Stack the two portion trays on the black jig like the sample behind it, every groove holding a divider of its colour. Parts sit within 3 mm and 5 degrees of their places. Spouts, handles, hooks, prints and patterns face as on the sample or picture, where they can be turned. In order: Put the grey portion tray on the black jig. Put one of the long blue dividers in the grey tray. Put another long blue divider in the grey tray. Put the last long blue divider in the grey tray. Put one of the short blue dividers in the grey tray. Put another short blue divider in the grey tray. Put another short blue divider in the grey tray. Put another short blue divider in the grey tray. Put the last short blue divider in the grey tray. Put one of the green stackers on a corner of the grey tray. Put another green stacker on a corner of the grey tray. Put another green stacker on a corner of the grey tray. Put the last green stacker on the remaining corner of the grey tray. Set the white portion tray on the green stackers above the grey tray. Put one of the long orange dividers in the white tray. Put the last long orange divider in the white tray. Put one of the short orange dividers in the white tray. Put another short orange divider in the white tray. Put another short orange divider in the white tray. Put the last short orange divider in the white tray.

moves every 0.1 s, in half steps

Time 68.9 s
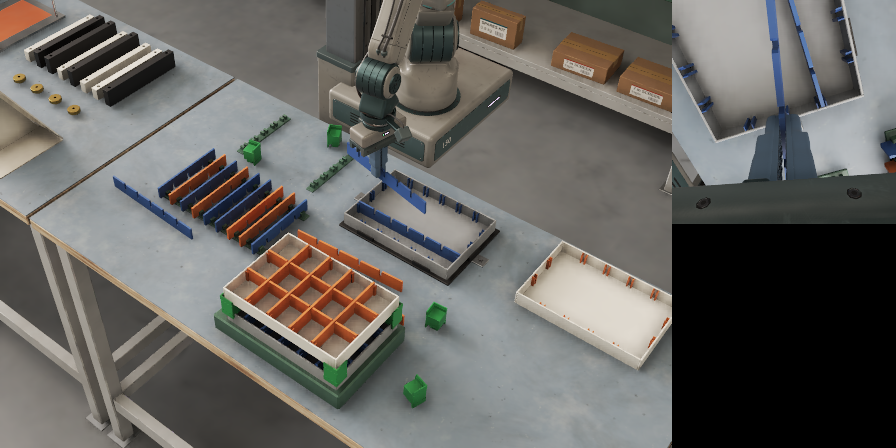C545 R518814603504600498422501437003e542690657

R578502446496468498500
R567516453498474499500
R547536466498482499500
R526546480498488499500e514518451
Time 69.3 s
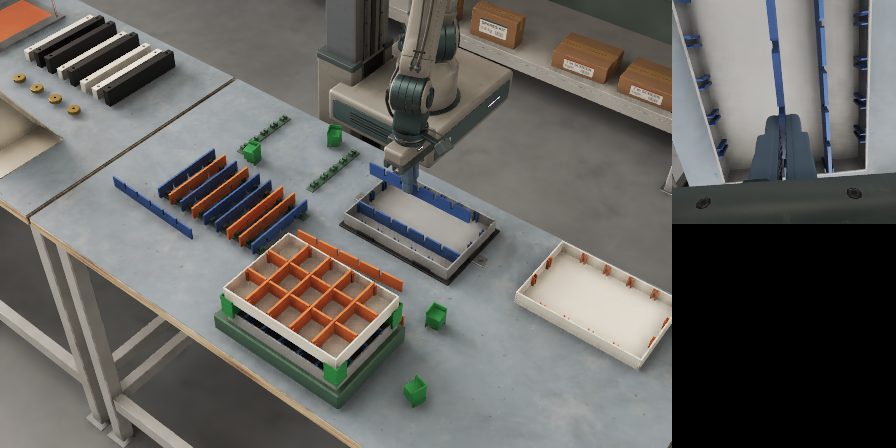C545 R532817593504600497436501423003e546692651

R509540491e510516463
R504526497e503510477
R500514500
hold
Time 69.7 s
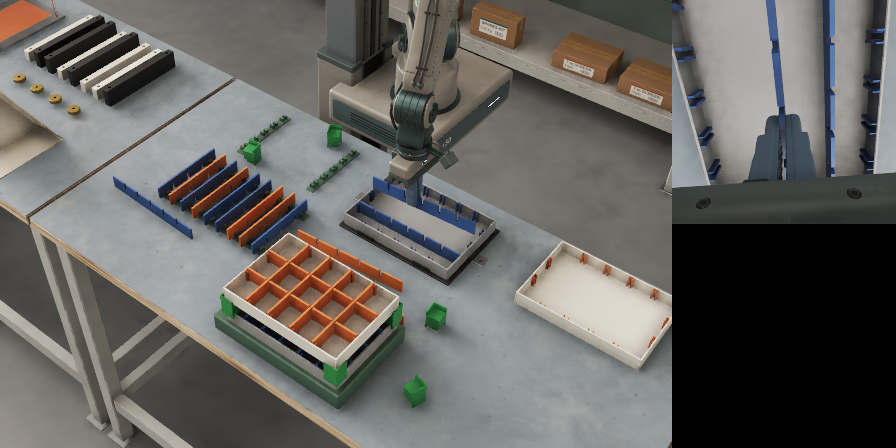C545 R534823592505600497438500422003e547695645

R499502502
hold
hold
hold
R500506500
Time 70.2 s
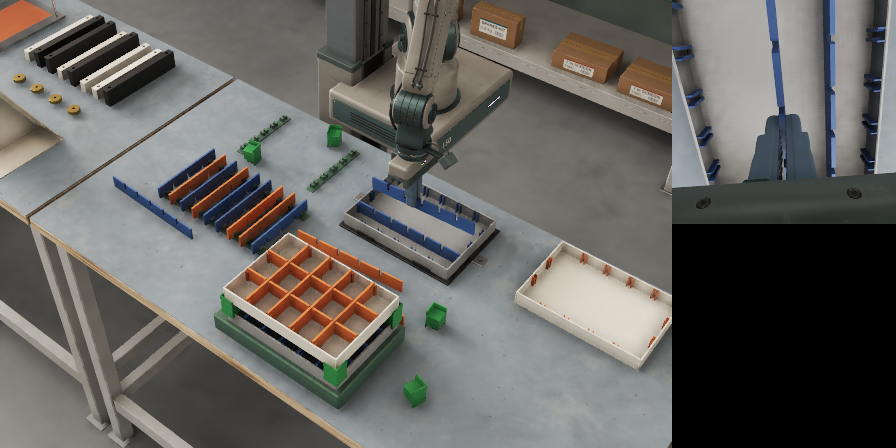C545 R534824592505600497437500422003e547695645

R497512501
R497518501
R499518502
R498518504
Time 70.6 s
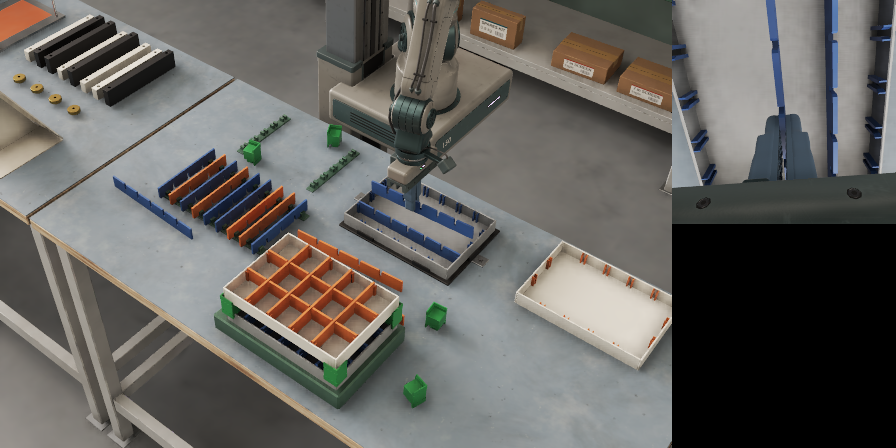C545 R533827592505600497438501422003e547696642

R496518503
R496518503501500503500
R500516500
R500518500504500505500
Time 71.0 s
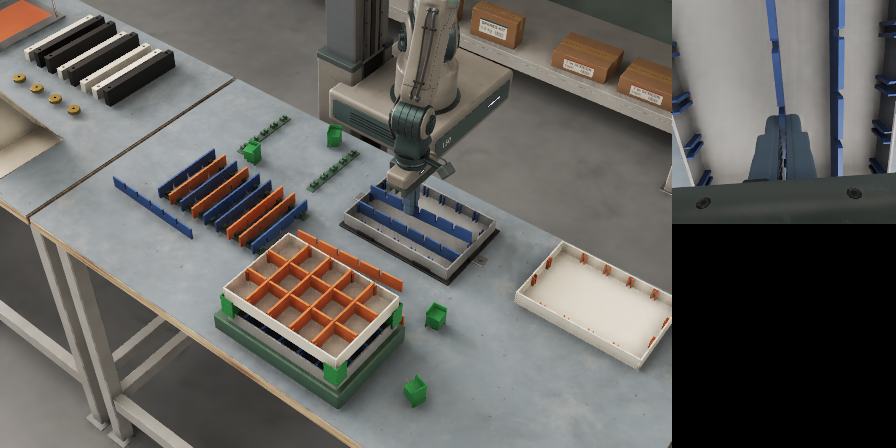C545 R533831593504600497437500422003e547698639

R499518497504500505500
R501518498503498506500
R503514499502498505500
R502508501
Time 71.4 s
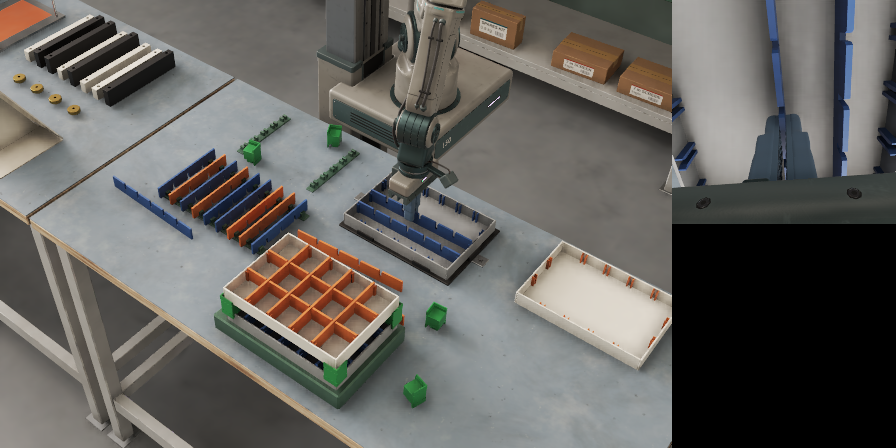C545 R533834593500600500438500422003e549700635

R500502500502500501500
hold
R500500500
R500500500500500500517
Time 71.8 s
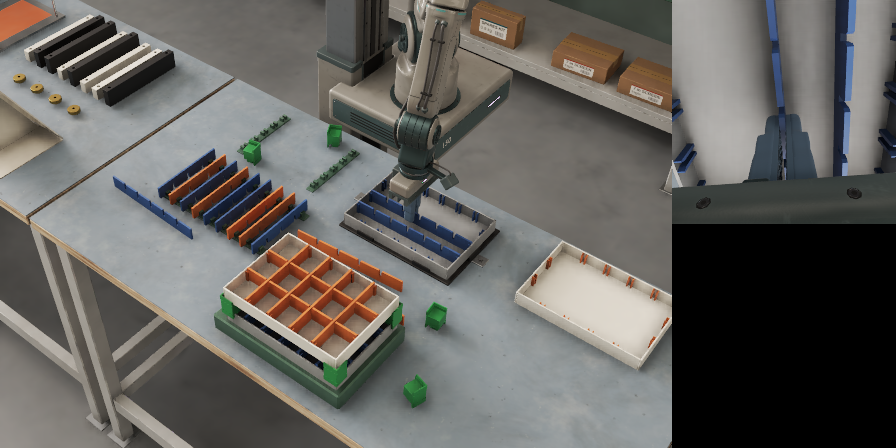C545 R533835593500600500438500422003e550700634

hold
hold
hold
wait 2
R500492500
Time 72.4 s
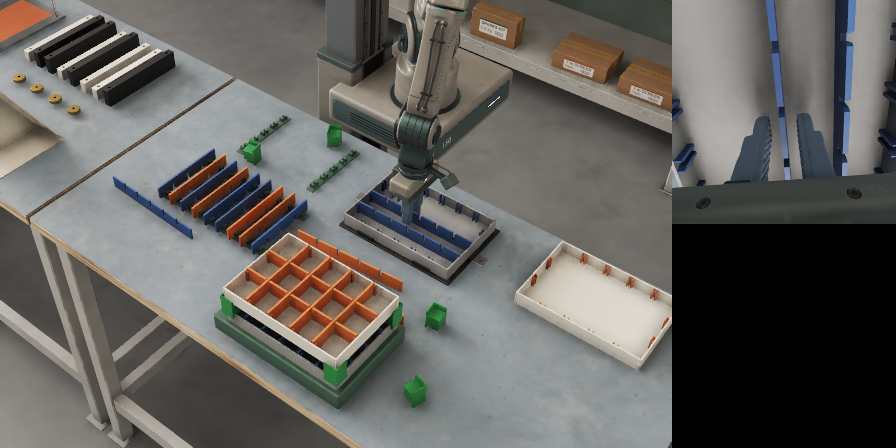C545 R533835592500600500438500422020e550700634

R500478500
R499458502
R495444502
R478448502
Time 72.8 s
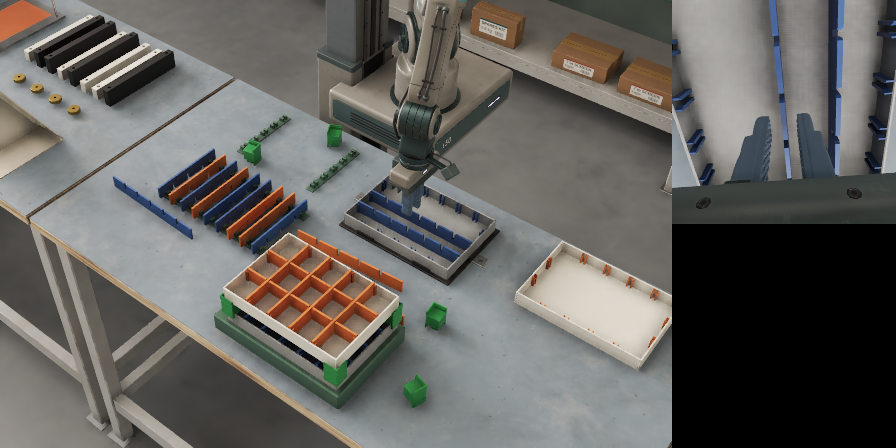C545 R533827593500600500438500422020e550697641

R456462502
R430480504501502498500
R410492505
R397498508
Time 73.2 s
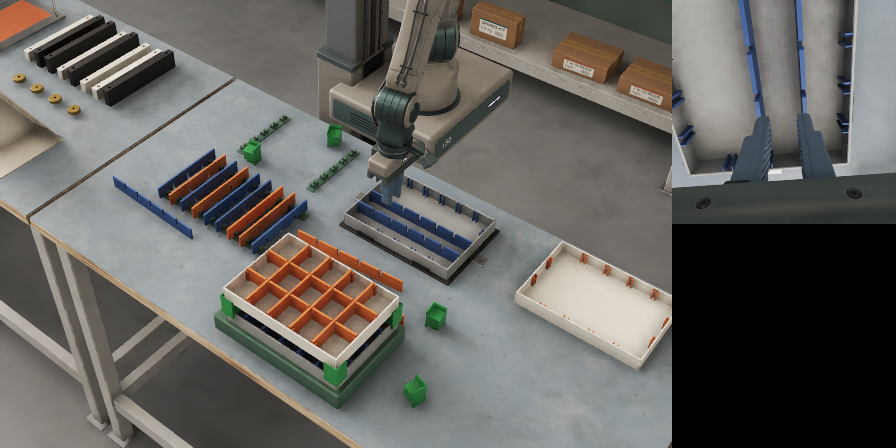C545 R520822593500600500437501422020e545695643

R393500507
R392500509499502502500
R391500507
R391498507
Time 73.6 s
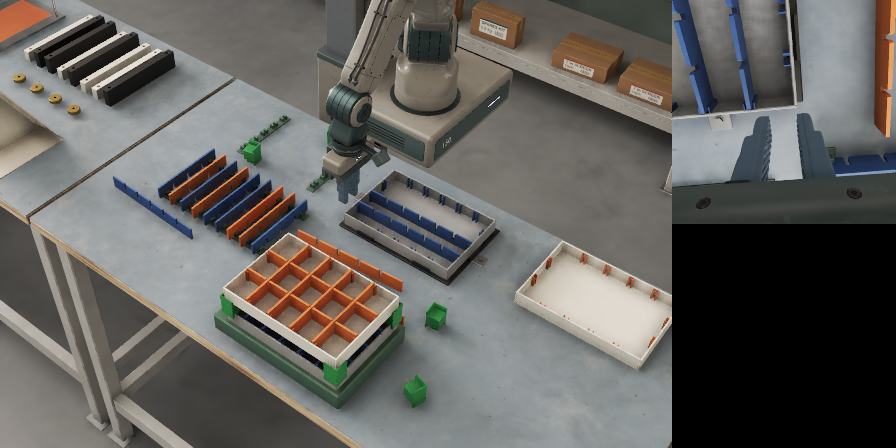C545 R497822594500600500437500423020e535698640

R391498507
R393498507502502501500
R393498507
R393500507
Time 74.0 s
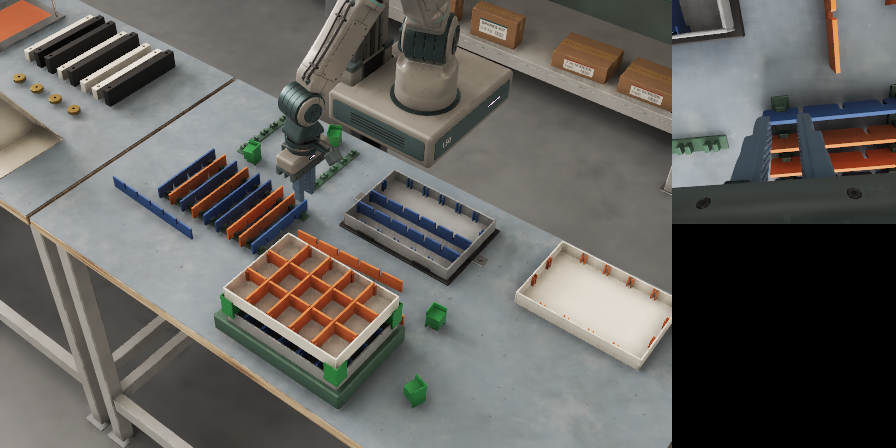C545 R475821595500600501436501423020e524702636

R390500508
R390500508500502500500
R393498507e444536482
R393498507499502502500e443540484
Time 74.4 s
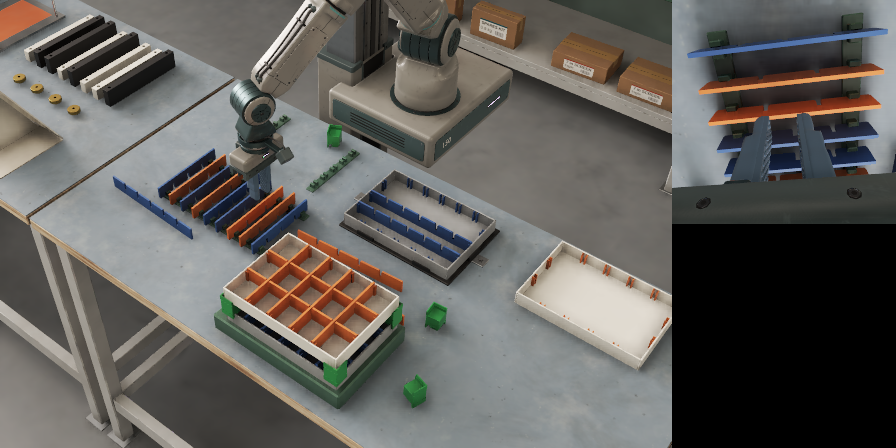C545 R452821596501600501435501424020e512709632

R393498507
R393498507
R393500507
R393500507500502500500
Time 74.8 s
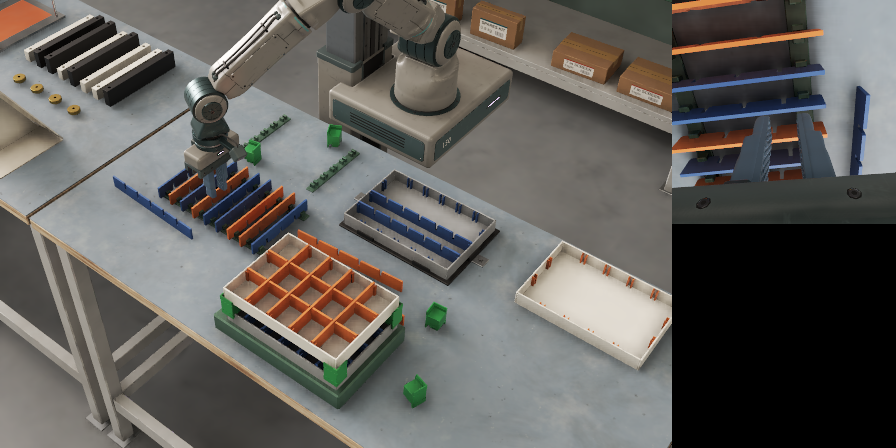C545 R429821597500600500435501424020e498719630

R393500507
R395498507
R402500506
R421510504
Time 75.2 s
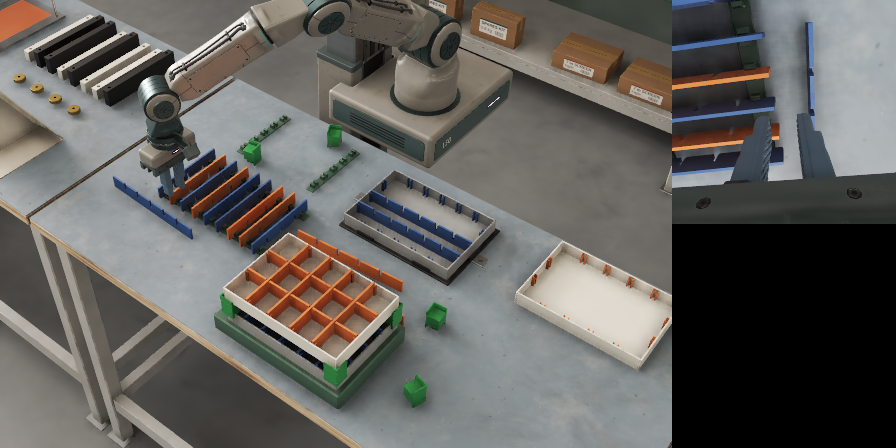C545 R408821599501600501434501425020e483732631

R443520502
R468526501
R485526499499502502500
R496518500
